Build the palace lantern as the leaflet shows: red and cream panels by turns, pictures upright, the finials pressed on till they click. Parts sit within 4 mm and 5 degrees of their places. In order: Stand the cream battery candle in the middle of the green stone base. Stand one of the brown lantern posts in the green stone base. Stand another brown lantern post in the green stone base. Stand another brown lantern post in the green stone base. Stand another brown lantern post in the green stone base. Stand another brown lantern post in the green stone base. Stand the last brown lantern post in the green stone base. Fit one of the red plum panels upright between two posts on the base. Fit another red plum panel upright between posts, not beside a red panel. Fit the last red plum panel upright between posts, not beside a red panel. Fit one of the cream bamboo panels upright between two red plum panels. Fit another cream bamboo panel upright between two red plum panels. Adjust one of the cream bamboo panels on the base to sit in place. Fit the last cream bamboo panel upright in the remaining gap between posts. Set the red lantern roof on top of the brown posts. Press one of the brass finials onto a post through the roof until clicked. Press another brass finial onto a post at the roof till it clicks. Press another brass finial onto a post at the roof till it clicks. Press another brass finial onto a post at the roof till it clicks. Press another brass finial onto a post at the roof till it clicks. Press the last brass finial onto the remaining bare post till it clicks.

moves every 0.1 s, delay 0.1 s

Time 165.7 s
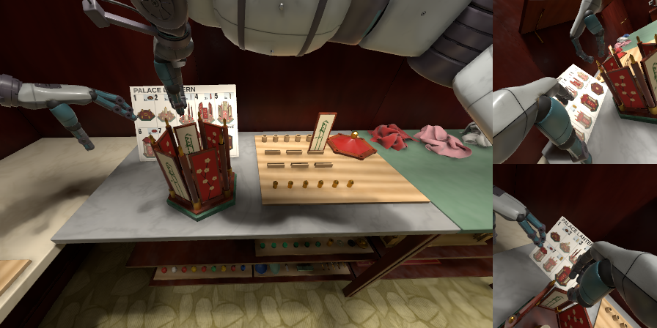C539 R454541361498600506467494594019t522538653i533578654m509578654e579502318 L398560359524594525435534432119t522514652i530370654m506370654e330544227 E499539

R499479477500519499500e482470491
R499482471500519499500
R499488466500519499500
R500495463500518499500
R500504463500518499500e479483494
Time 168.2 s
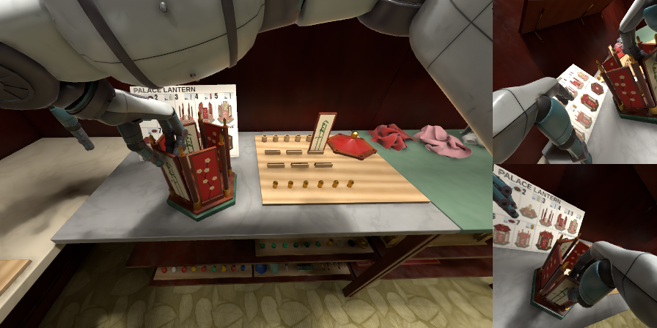C539 R453561326504600507549492587019t522538653i533578654m509578654e548486314 L398560359524594525435534432119t522514652i530370654m506370654e330544227 E499539

R500518500t500505500i500497500m500495500
R500510500i500496500
R500504500t500504500i500496500m500495500
R500501500t500504500i500496500m500495500
Rt500504500i500496500m500495500
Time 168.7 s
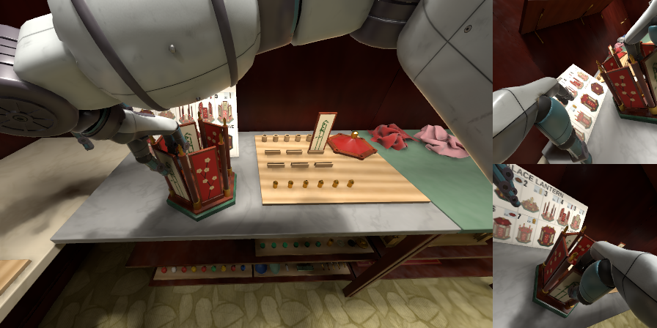C539 R453567326504600507549492587009t522543653i533573654m509572655e547489315 L398560359524594525435534432119t522514652i530370654m506370654e330543227 E499539

Rt499504500i500496500m500500499
Rt499500500i500496500m500501499
Rt500502499i500500499m500497499
Rt501507498i499498499m499494499
Rt501512496i499496498m499493498
Ri499495498
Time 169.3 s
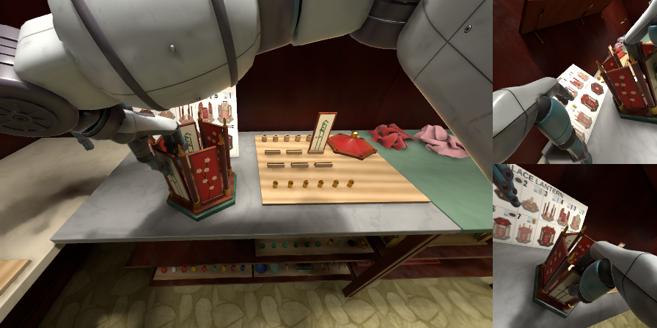C539 R453567327504600507549492587003t522546653i533571654m509570655e547489315 L398560359524594525435534432119t522514652i530370654m506370654e330543227 E499539

Rm500493497
R500500501
R501500502499500501500
R502501503498500502500
R503501503498500502500
R503501503498500501500t501505499i500498500m499497499
R502501503497499501500t499500500i500501500m500500501
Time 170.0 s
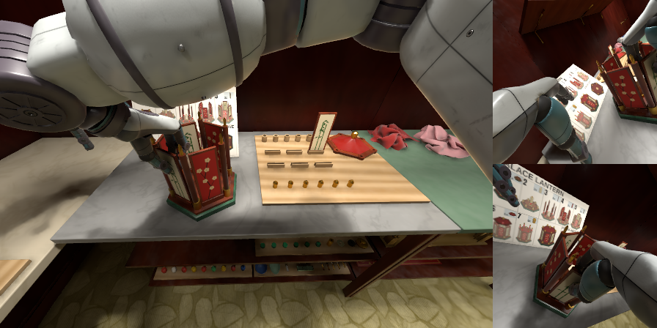C539 R453567328502600505549495587002t521547653i533570654m510569654e549490316 L398560359524594525435534432119t522514652i530370654m506370654e330543227 E499539

R502501502t500499500m500501500
hold
Rt500499500i500501500m500501499
Ri500502500m500501500
R500495500t500498500i500503500m500503500
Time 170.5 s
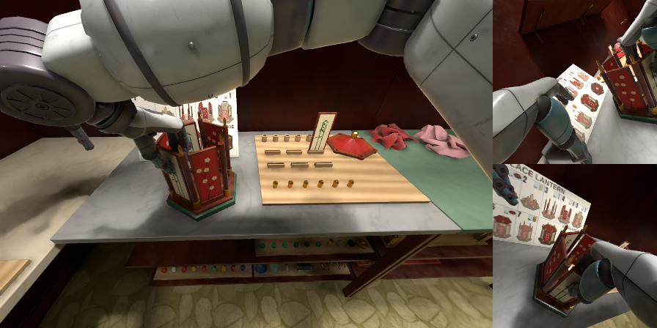C539 R454568328501600502549498587006t521545653i533572654m510571655e551491317 L398560359524594525435534432119t522514652i530370654m506370654e330543227 E499539

R500485500t500494500i500506500m500507500
R500475500m500506500
R500468500i500503501e503483492
R500465500e503482491
R501464500e505483491
